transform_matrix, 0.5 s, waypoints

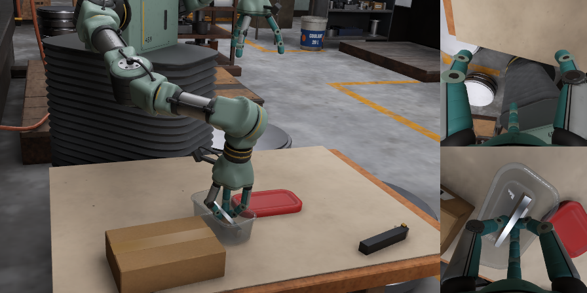R 568 -424 38, -15 8 -99, 50 87 0, 5, tips 0 -18 146, 7 5 143, -3 5 145. L 449 -56 339, 0 0 -100, 0 -100 0, 142, tips 0 82 147, 71 -41 147, -71 -41 147. Camera 954 -1299 580, -39 84 -37, 89 44 6
right matrix: -0.855 0.498 -0.147 0.568 0.490 0.867 0.085 -0.424 0.170 0.000 -0.986 0.038; gripper: 0.005; thumb: 0.000 -0.018 0.146; index: 0.007 0.005 0.143; middle: -0.003 0.005 0.145
left matrix: 1.000 0.000 -0.002 0.449 0.000 -1.000 0.002 -0.056 -0.002 -0.002 -1.000 0.339; gripper: 0.142; thumb: 0.000 0.082 0.147; index: 0.071 -0.041 0.147; middle: -0.071 -0.041 0.147

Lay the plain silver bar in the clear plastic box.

right matrix: -0.855 0.497 -0.147 0.568 0.490 0.868 0.084 -0.424 0.169 0.000 -0.986 0.053; gripper: 0.009; thumb: 0.000 -0.020 0.146; index: 0.009 0.006 0.144; middle: -0.006 0.006 0.145
left matrix: 1.000 0.000 -0.001 0.449 0.000 -1.000 0.001 -0.056 -0.001 -0.001 -1.000 0.339
